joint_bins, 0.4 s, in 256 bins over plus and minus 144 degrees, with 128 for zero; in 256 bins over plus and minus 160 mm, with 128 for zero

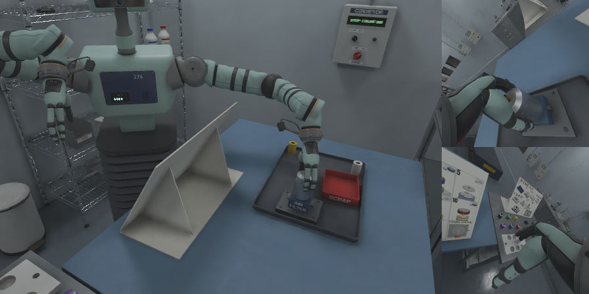R joints 110 66 -71 119 -133 104 -134, 473 -119 1133, 0 0 -100, 100 0 0, 81, tips 13 -10 103, 18 89 104, 3 89 105. L joints 38 80 -21 80 104 -70 14, 555 500 961, -1 1 -100, -99 16 1, 59, tips 13 -3 105, 20 -75 105, 6 -75 105. Torso joints 231. Base. Camera 1164 127 1454, -85 17 -50, 19 98 2

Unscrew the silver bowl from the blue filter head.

128 128 128 128 128 128 128 255 128 128 128 128 128 128 128 128 128 140 119 129 105 150 100 91 149 127 122 128 128 135 128 128 134 128 128 128 128 128
